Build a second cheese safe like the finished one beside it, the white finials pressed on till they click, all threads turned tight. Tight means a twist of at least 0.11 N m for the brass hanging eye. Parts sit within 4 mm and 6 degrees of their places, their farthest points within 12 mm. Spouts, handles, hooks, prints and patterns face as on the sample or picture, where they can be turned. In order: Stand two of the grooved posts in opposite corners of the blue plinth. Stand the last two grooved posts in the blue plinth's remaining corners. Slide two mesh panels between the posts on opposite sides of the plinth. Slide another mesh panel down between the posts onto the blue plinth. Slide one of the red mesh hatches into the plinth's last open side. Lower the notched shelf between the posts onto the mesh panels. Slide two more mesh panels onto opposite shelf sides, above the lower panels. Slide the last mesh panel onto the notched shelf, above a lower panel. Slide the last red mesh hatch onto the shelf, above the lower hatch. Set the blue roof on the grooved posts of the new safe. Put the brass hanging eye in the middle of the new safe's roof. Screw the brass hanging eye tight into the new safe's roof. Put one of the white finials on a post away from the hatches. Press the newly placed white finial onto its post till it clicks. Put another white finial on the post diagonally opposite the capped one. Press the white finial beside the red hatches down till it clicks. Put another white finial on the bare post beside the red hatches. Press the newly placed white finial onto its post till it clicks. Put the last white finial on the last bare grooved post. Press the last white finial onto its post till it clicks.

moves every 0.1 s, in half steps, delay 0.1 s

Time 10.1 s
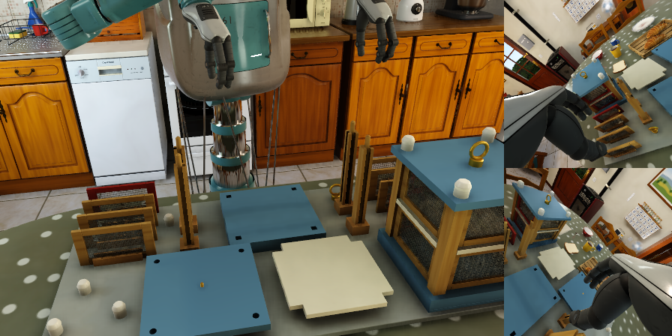C529 R480556447500600500539500408054t515512624i521581625m504581625e402533480 L567556484500600500461500592055t515488625i521418625m504419625e606517562

B522515439
R498500501 B519513448
B514510461
B508506476
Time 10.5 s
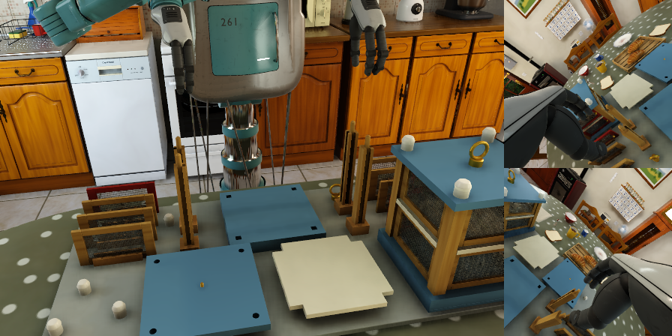C529 R463556442500600500519500402054t515512624i521581625m504581625e393533490 L556556460500600500480500598055t515488625i521418625m504419625e609517527

hold
hold
hold
hold
